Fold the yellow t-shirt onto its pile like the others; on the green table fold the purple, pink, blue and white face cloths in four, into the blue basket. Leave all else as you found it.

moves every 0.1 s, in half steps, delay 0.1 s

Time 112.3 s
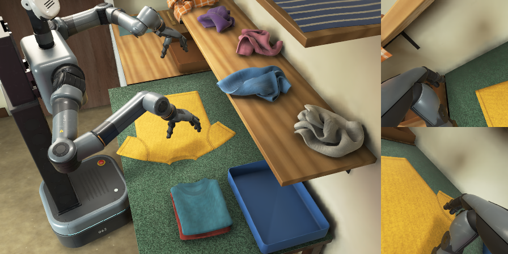C543 R487745509500600499587500550096t517487622i529606624m506607625r482607621e392712448 L478713610500600500414500449096t517513622i529394623m506393625r482393621e394689660

hold
B500500502
B498500509
B497500518
B495500529
R498498504 L498500504 B494500537
B493500544
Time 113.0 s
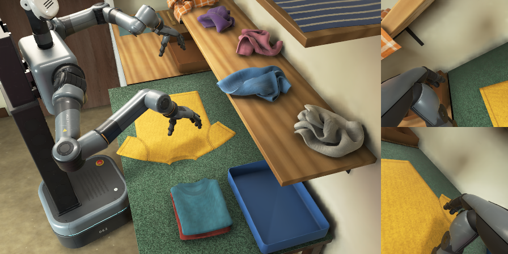C543 R488745515500600499584500554096t517487622i529606624m506607625r482607621e397712450 L474713616500600500417500445096t517513622i529394623m506393625r482393621e388689662

B492500550
R502500501 B490499557
L497498501 B489499564
B488499569
R497498501 B487499572
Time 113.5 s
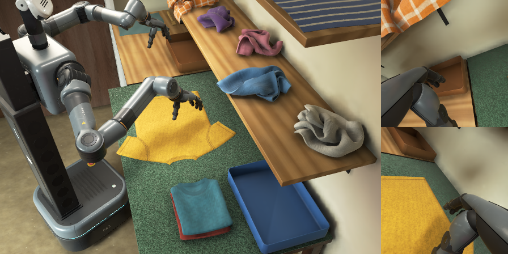C543 R490745543500600499571500570096t517487622i529606624m506607625r482607621e414712460 L456713639500600500429500429096t517513622i529394623m506393625r482393621e362689666

B487499576
R500500500 B487499579
B486499581
B486499581
B486499581
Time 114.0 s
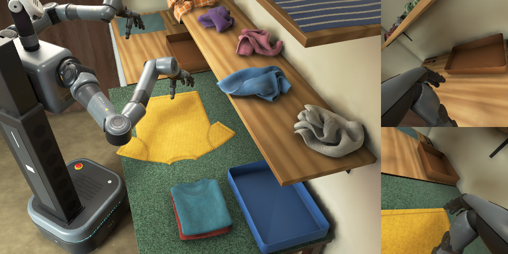C543 R482745582501600499548500588096t517487622i529606624m506607625r482607621e434712480 L422713664500600500453500412096t517513622i529394623m506393625r482393621e324689662

B487499579
B487499577
B487499573
B488499569
B489499563
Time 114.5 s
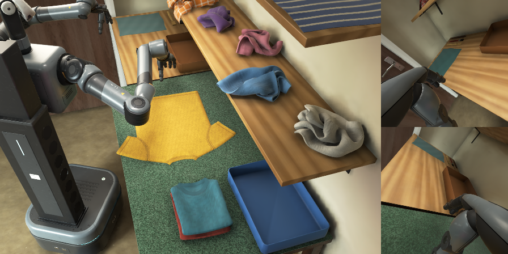C543 R463745618501600500520500598096t517487622i529606624m506607625r482607621e447712506 L381713678500600500481500402096t517513622i529394623m506393625r482393621e288689647

B490499557
R501500498 B491499550
B493499543
L503500499 B494499535
B495499528
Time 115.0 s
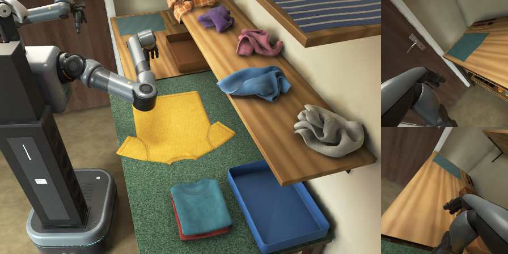C543 R444744638501600500499500600096t517487622i529606623m506607625r482607621e451712526 L351713680500600500502500400096t517513622i529394623m506393625r482393621e266689630

B497499519
R503500499 B499500510
R503500499 L502500501
hold
hold
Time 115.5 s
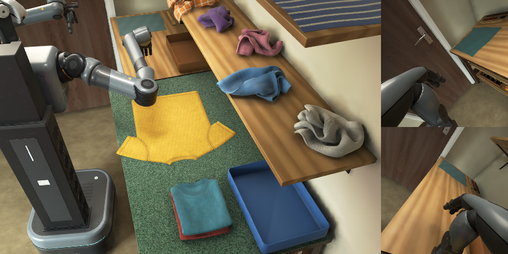C543 R437744644501600500492500600096t517487622i529606623m506607625r482607621e452712532 L342713679500600500509500400096t517513622i529394623m506393625r482393621e261689625

hold
hold
B493500500
B480500500
B465500499
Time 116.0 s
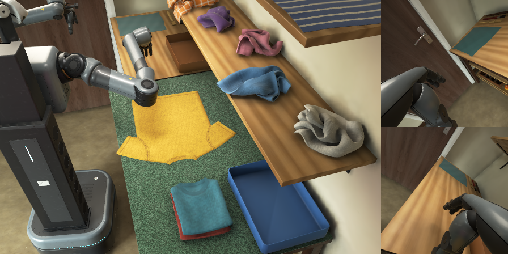C543 R437745643501600499492501600096t517487622i529606623m506607625r482607621e452712531 L342714678500600499509499400096t517513622i529394623m506393625r482393621e261689624

B453500498
B446500497
B443500498
B444500498
B450500499
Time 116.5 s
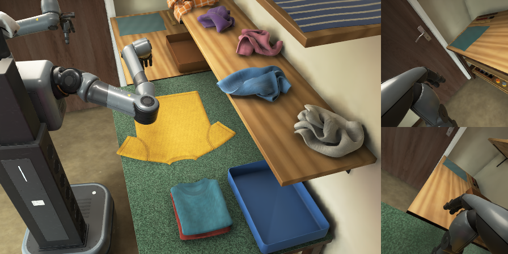C543 R440744614501600500492500600096t517487622i529606623m506607625r482607621e454712506 L345713650500600500509500400096t517513622i529394623m506393625r482393621e263689598

B460500499
B473500500
B487500500
B497500498
B501500492
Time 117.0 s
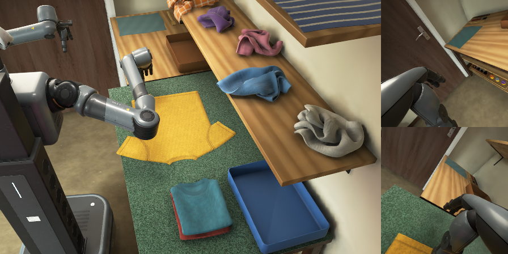C543 R442744597501600500493500600096t517487622i529606623m506607625r482607621e455712486 L347713633500600500508500400096t517513622i529394623m506393625r482393621e265689580

B501500484
B500500476
R502498496 L503498497 B500500468
B500500461
R503502499 L502500501 B500500454
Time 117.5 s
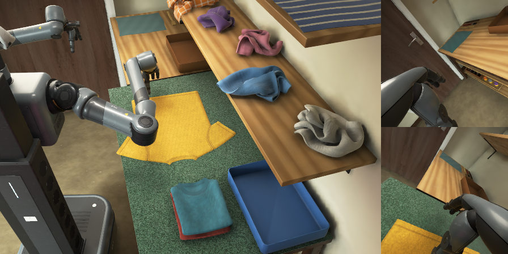C543 R451744588501600500502500600096t517487622i529606623m506607625r482607621e455712478 L359713632500600500500500400096t517513622i529394623m506393625r482393621e272689585

B500500449
B500500443
B500500437
L501500498 B500500432
B500500428
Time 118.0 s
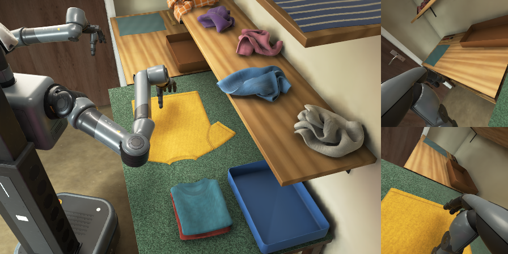C543 R469745561501600500523500597096t517487622i529606623m506607625r482607621e450713453 L389713624500600500478500402096t517513622i529394623m506393625r482393621e293689595

B500500425
R499498497 B499500421
B499500419
B500500418
B500500417
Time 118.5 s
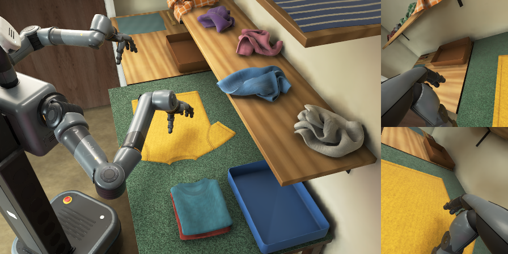C543 R484744518501600499550500586096t517487622i529606623m506607625r482607621e434713421 L426713602500600500451500413096t517513622i529394623m506393625r482393621e325689603

B500500417
R500500500 L500500500 B500500418
B500500420
B500500422
B500500425
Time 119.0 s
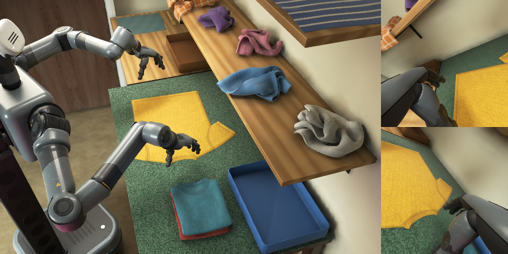C543 R485745471500600499575500567096t517487622i529606623m506607625r482607621e408713394 L456713568500600500426500432096t517513622i529394623m506393625r482393621e360689600

B499500429
B499500433
B500500438
B500500443
R501500503 B500500449
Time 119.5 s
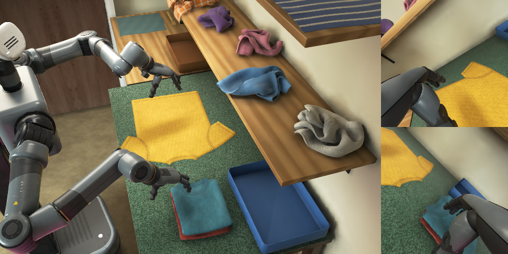C543 R475744432500600499589500545096t517487622i529606623m506607625r482607621e379713378 L472713534500600500411500454096t517513622i529394623m506393625r482393621e388689589

L499500502 B500500456
B500500463
L498500504 B500500470
R501498503 B500500477
B500500484
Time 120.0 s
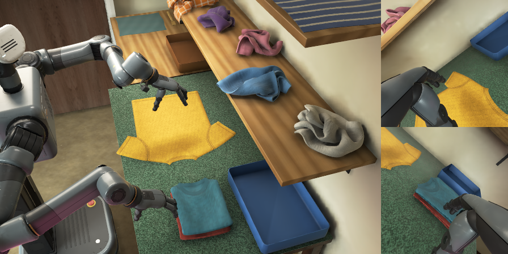C543 R465744412500600499595500531096t517487622i529606623m506607625r482607621e361713372 L477713513500600500405500467096t517513622i529394623m506393625r482393621e404689579

R501500503 L499500502 B500500492
hold
hold
R508498507t500502501i500498501m500497500r500497500 L497502507t500498501i500502501m500503500r500503500 B500500500
R516496513500498500500t500508502i499492501m500492500r501492500 L494504515t500492502i499508501m500508500r501508500
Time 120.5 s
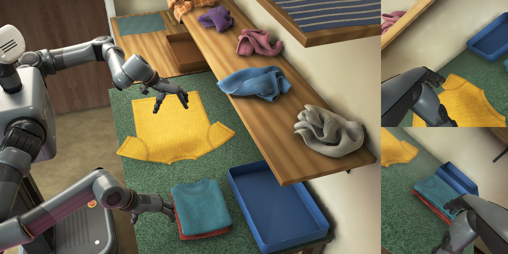C543 R464744410500600499596500529096t517487622i529606624m506607625r482607621e358713371 L477713510500600500405500470096t517513622i529394623m506393625r482393621e406689577

R524494521500496500500t500511501i499489501m500488500r501488500 L491506522500502500500t500489501i499511501m500512500r501512500
R531494530500494500500t500511501i499488500m500488500r501489500 L490508530t500489501i499512500m500512500r501512500
R539492537500494500500t500512500i499489500m500488500r501488500 L486510535500502500500t500488500i499511500m500512500r501512500
R544492546500492500500t500512500i499488500m500488500r501488500 L483512541500504500500t500488500i499512500m500512500r501512500
R549490555500492500500t500512500i499488500m500488500r501488500 L480514548500504500500t500488500i499512500m500512500r501512500
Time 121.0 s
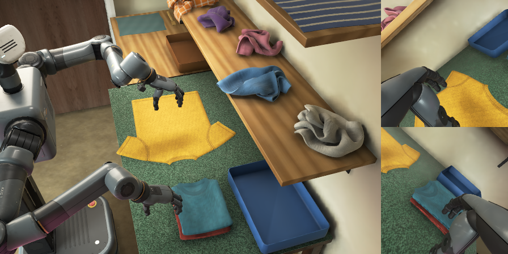C543 R472743417500600499594501534070t517503624i527589625m506590625r484590621e368708370 L474715518500600500404500471070t517497624i527411625m506410625r484410621e403691584

R552490564501490498500t500512500i499488500m500488500r501488500e573444506 L476518553500504500500t500489500i499512500m500512500r501512500
R546490573501488498500t500511500i499488500m500488500r501488500e572432510 L474520554499504502500t500489500i499512500m500512500r501512500
R536492577502488501500t500509500i499493500m500489500r501489500e567420516 L474522554499504502500t500491500i499510500m500511500r501510500
R520496579502488501500t500508500i500495500m500495500r500495500e557418523 L474522552500504500500t500491500i500505500m500505500r500505500
R503494583501488498500t500502500i500497500m500496500r500497500e543408528 L475520550500504500500t500498500i500503500m500504500r500503500
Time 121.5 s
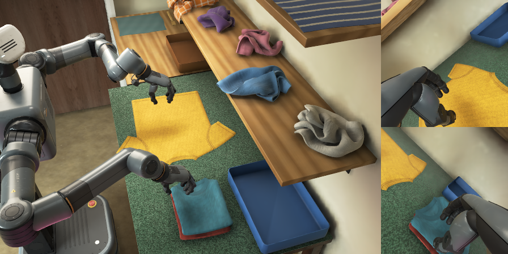C543 R484741436499600499590501543036t517519624i526573625m506572625r485572621e388691372 L468721532500600500403500475036t517481624i526429625m506428625r485428621e393696597

R489498575t500503500e532446522 L475520546t500497500
R482500566503496499500t500504499i500496499m500497499e526516506 L477518540500502500500t500496499i500504499m500503499
R479502567t500501500i500499500m500499500 L478518538502504501500t500499500i500501500m500501500
R476504575500496500500t500501500 L476522542501504503500t500499500i500499500
R473504582m500501500 L472526547499504502500m500499500e448500533
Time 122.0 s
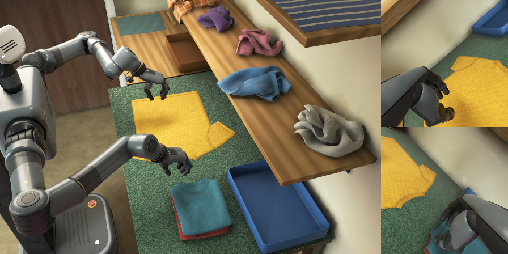C543 R481741456500600500588500548029t517524623i526569624m506569624r485570621e398686377 L461726544500600500402500479028t517476623i525432624m506431624r485430621e382698608

R470502585500496500500 L471528549i500499500m500499500e443498533
R468504584 L470528548500502500500
R469506580500496500500 L469528545
R468506580 L469528544
R464508578 L469530544
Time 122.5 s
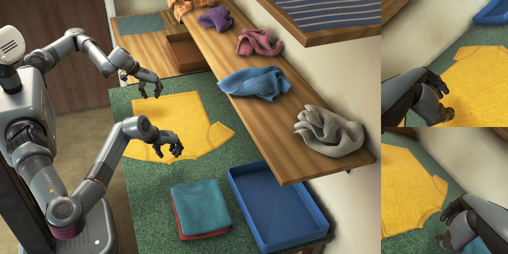C543 R473742479500600499586501551029t517524624i526569625m506570624r485570621e411704384 L452734557500600500402500481029t517476624i526430625m506430624r485430621e366699616

R457512573501498498500 L467532543500498500500
R447516562 L466532542
R436520552 L466532540
R429522542 L465534538
R431522537e500564537 L467532534
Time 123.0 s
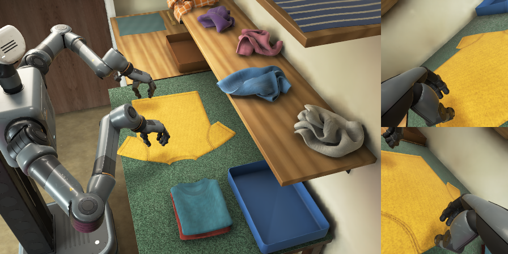C543 R458747497500600500586500551029t517524624i526569625m506570624r485570621e421716395 L443743569500600500402500480029t517476624i526430625m506430624r485430621e349697621

R442518526500498500500e467632560 L473526528
R455516516e433666579 L480522522
R459516511e420646586 L482520518
R454518512500500500500e403624594 L478522521
R445520514e385606598 L474526526498498499500
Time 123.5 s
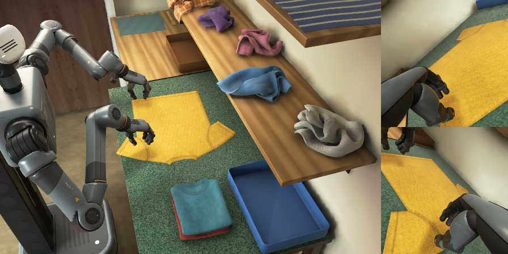C543 R444751503500600500585500552029t517524624i526569625m506570624r485570621e410748412 L437750576500600501402500480029t517476624i526430625m506430624r485430621e338692622

R443518512e388576584 L473526524
R451516508e404546560 L477522519
R465514505500500500500e425526541 L483518515
R475512503e446516528 L489514511
R484506502e467508517 L493508506
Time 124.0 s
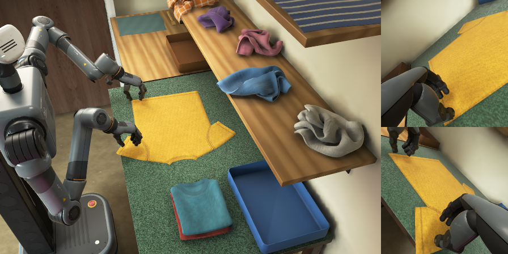C543 R431756505500600500586500552029t517524624i526569625m506570624r485570621e383766432 L431756581500600500402500479029t517476624i526430625m506430624r485430621e330687621

hold
hold
hold
R500506500 L502504501
R500512500 L502510501
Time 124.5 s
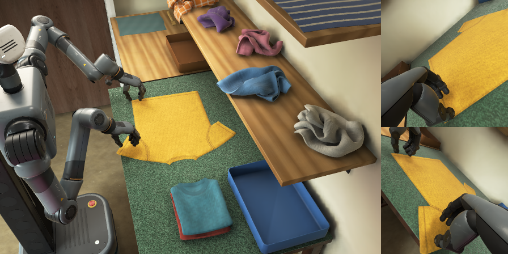C543 R429757505500600500586500552029t517524624i526569625m506570624r485570621e378767434 L430757582500600500402500479029t517476624i526430625m506430624r485430621e329686621

R500516500 L502516501
R500518500 L502518501
R498518499 L502518501
R498518499 L502518501
R500516500 L502516501
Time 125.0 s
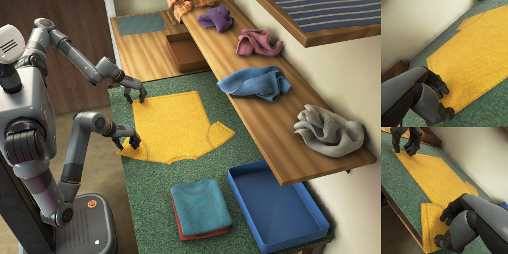C543 R429761505500600500585500552029t517524624i526569625m506570624r485570621e376767431 L431761582500600500402500479029t517476624i526430625m506430624r485430621e330689621

R500514500 L502514501
R500508500500502500500
hold
hold
L500502500
R500502500 L500504500
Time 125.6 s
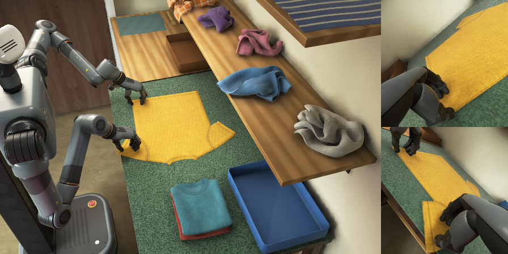C543 R429764505500600500586500551029t517524624i526569625m506570624r485570621e374767429 L431764582500600500402500479029t517476624i526430625m506430624r485430621e331692621

R500504500 L500504500
R500506500 L500504500
hold
hold
hold
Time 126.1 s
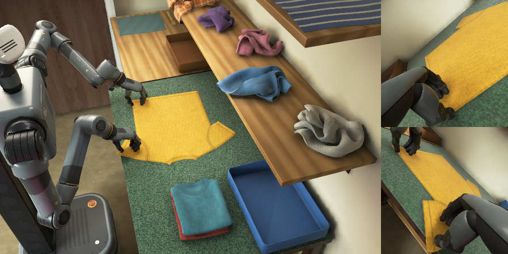C543 R429765505500600500586500551029t517524624i526569625m506570624r485570621e374767429 L431764582500600500402500479029t517476624i526431624m506430624r485430621e331692621

R500502500
R500504500
R500504500 L500504500
R500504500
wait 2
R502502501501500498500t500503500i500497500m500498500r500497500 L502504501501500498500t500497500i500502501m500502501r500503500
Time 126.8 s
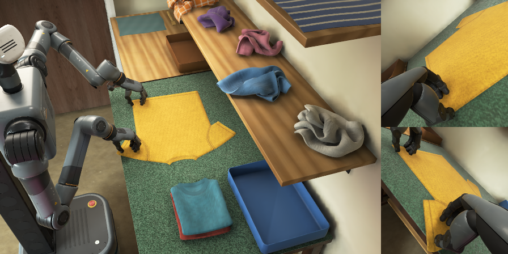C543 R429765505500600500586500551029t517524624i526569625m506570624r485570621e373767428 L431764582501600500402501479029t517476624i526431624m506431624r485430621e331692621

R506502502502500496500t500505500i499495500m500496500r500495500 L504504502502500496500t500495500i500504500m500504500r500505500
R507502503502500496500i500495500r500495500 L506504502t500495500i500504500m500504500r500505500
R507504503t500502500i499494500m500496501r500494500 L507504503t500495500i499506500m500505500r500505500
R509504506i499494500m500496501r500494500 L507504503t500494500m500505500r500505500
R509504506i499494500m500495500r500494500 L507504503t500494500i499505500m500505500r500505500
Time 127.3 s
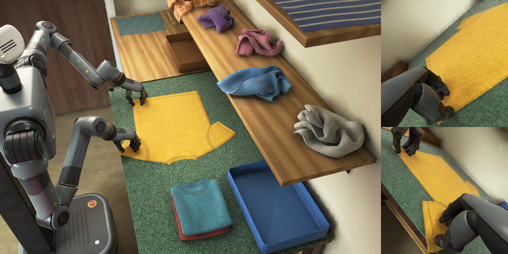C543 R430765506502600501586498551025t517524624i525564625m506566624r486564621e373767428 L432764582503600500402503479021t517473624i525435625m506435624r486435621e331693621

R509504504i499494499m500494499r501494500 L507504503t500494500i499506500m500505500r500505500
R509504504i499494500m500494500r501494500 L507504503t500493500i499506500m500505500r500505500
Ri499495500m500495500r501494500 Lt500493499i499506500m500505500r500505500
Ri500495500m500495500r501494500 L504504502t500493499i499507499m500505500r500506500
Ri499494500m500494500r501494500 Lt500493499i499507499m500505500r501506500
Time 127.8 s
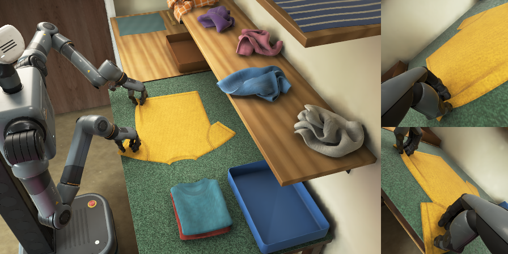C543 R431765507502600501586498551019t517521625i524555625m506558625r487555621e374767429 L434764583503600500402503480005t517465624i524443625m506443625r487443621e332694621

Ri499494499m500495500r501494499 Li499507499m500505500r501506500
Rm500494500 Lt500495500i500505499m500506500r501506500
Rt500508499i500498500m500496500 Lt500498499i500502499m500506499
Rt501521496i499494498m500496498 Lt501490497i499507498m500504498
Rt503534490i499486494m500494496 Lt503475491i499515494m500508496
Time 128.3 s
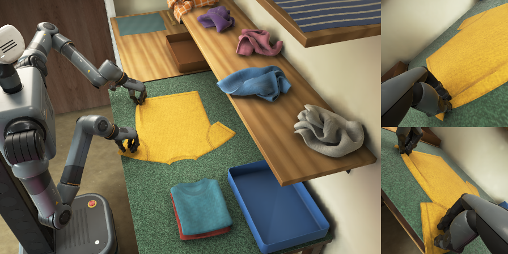C543 R431765507502600501586498551011t517521625i524548624m506550625r487547621e374767429 L434764583503600501402503480000t517463625i524448625m506447626r487452622e332695622

Rt505540484i499481490m500490494 Lt505463483i498521490m500510494
Lt505461481i498524489m500511494
Rt505528487
Rt505528487m500492497
hold
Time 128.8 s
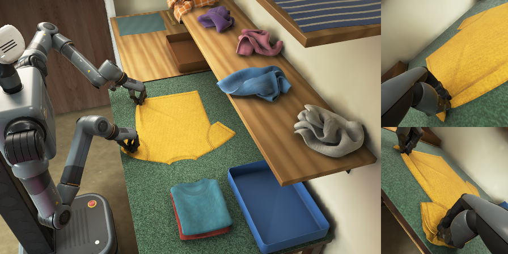C543 R432765507502600501586497551000t515539622i523546623m506545623r487547621e374767429 L434764583503600501402503479000t515460624i524448625m506449625r487453621e332695622

Rt506528486m500492496
R502496501t506529486
R502490501 L499500502
R502480501 L501496503
R504468502 L501490503
R510460502 L504486502
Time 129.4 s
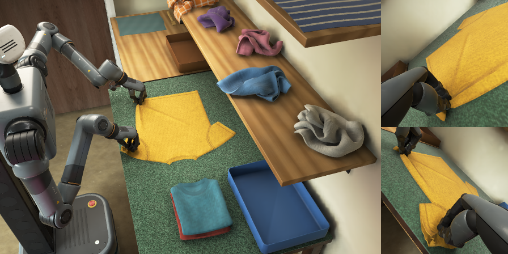C543 R432763507502600501586497551000t515540622i523546623m506545623r487547621e376767430 L434764583502600500402502479000t515459624i524448625m506449625r487453621e332694621

R514458503 L506484500
R520460504 L506484500
R526460506i499484491m500496496r500504500e547492528 L508482501m500512494
R529462508i499486491e560486516 L510484502
R534464507i499485491e560484516 L512486503
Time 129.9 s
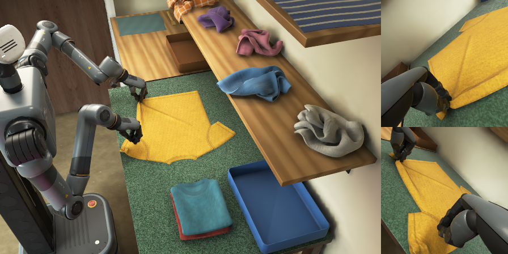C543 R436752508502600501586497551000t516540622i523547624m506546623r487548620e385766439 L435760583502600500402502479000t514458624i524450625m506448625r487453621e333692621

R538466507500498500500t504521490i499488493m500496497e556482516 L514486503
R539470510t503512495i499492497m500499499e557478508 L516486504
R544474509t501504498i500497499m500501500e552476506 L516488504
R546478510t500496500i500501500m500503501e542480513 L516490502
R546482510t500495501i500501500e532482517 L516492502
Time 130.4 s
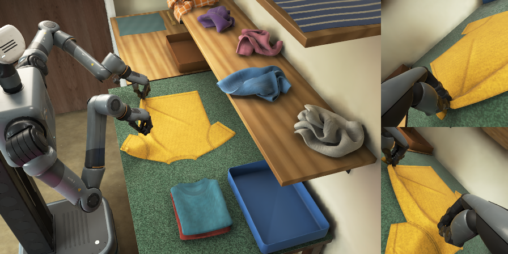C543 R447743510502600501586498552000t516541621i524550624m506549623r487551621e401761442 L439756584502600500402502479000t514458624i524450625m506448625r487453621e335693622

R546486510 L516494504
R539490510 L514496503
R527496507t502512496i499493497m500497499 L510498502
R516498504t503524489i499486493m500493496
Rt504529485i499483491m500491495 L502498501
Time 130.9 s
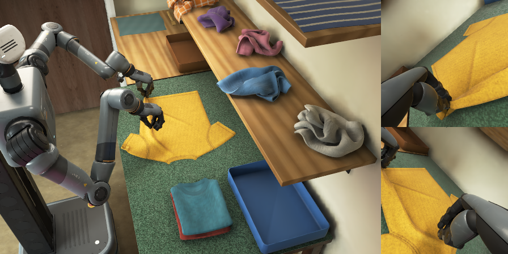C543 R458740513502600501586498552000t516538622i524550624m506550624r487551621e408757446 L443754585502600500402502479000t514458624i524450625m506448625r487453621e338695622

Rt503519491i499488494m500494497
Rt503510496i499493497m500497499 L500500500
Rt502502499i500497499m500499500
Rt501494501i500502501m500502501
Rt500495501i500504502m500501500
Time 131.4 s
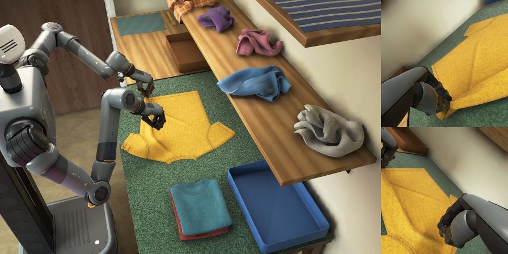C543 R459740513502600501586497552000t516541620i524550624m506550624r487551621e409757446 L443754585502600500402502479000t514458624i524450625m506448625r487453621e338695622

Rt500488503i502518504m500497495r500497497
Rt499472504i503536503m500489476r501487484
Rt500457502i504546499m500491460r501484463
Rt500458498m500498462r500493455
Rt501473496i502521495r499502465
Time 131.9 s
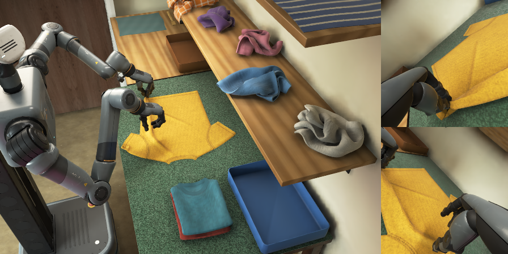C543 R459740513502600501586497552044t515505626i528592627m506539591r488535593e408757446 L443754585502600500402502479000t514458624i524450625m506448625r487453621e338695622

hold
Rm500502497
Rm500502497r500501498
Rt501500500i500503499
Rm500500499
hold
Rt500511502i500497501
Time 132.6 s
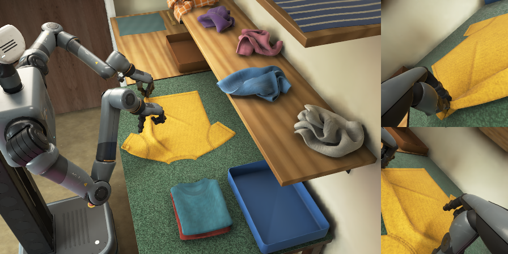C543 R459740513502600501586497552071t517487622i529604624m506544575r487540567e408757446 L443754585502600500402502479000t514458624i524450625m506448625r487453621e338695622

R494500498t500516502i499491501
R488500497t500517501i499489500
R483502500500498500500t500513500i499490499
R477504499500496500500t500512500i499491499
R471504497499494502500t500514500i499488500
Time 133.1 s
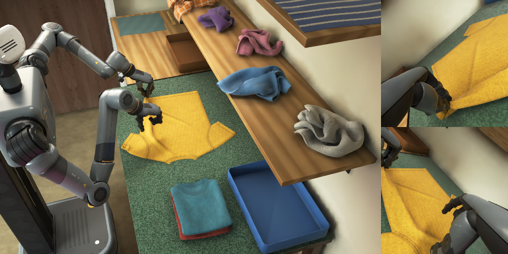C543 R456740513502600501585497553044t517507623i528591625m506544575r487540567e407757446 L443754585502600500402502479000t514458624i524450625m506448625r487453621e338695622

R469506496t500509500i499487500
R467508497500496500500i499487500
R467510495498494499500i500495500
R469512496497494501500i500496500
R468514498499494502500t500501500i500497500
